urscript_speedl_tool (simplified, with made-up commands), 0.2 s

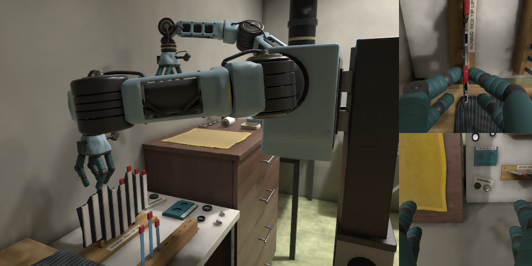R -114 55 1125, 0 100 0, -46 0 -89, 112, tips 19 -66 131, 19 66 131, -19 66 131, -19 -66 131. L -288 288 747, 0 100 0, 89 0 -46, 4, tips 19 9 131, 19 -10 132, -19 -22 131, -19 23 131. Base. Camera 449, 0 21 98, 100 2 0

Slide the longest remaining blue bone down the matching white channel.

right: speedl(in_tool([0.000, 0.000, 0.000, 0.00, 0.00, 0.00]), a=5)
right: rq_move(0)
right: set_thumb([0.000, 0.000, 0.000])
right: set_index([0.000, 0.000, 0.000])
right: set_middle([0.000, 0.000, 0.000])
right: set_ring([0.000, 0.000, 0.000])
left: speedl(in_tool([0.001, 0.001, -0.003, 0.00, 0.00, 0.00]), a=5)
left: rq_move(218)
left: set_thumb([0.000, 0.063, 0.006])
left: set_index([0.000, -0.054, -0.002])
left: set_middle([0.000, 0.018, 0.000])
left: set_ring([0.000, -0.015, 0.000])
set_base([0.000, 0.000, 0.00])
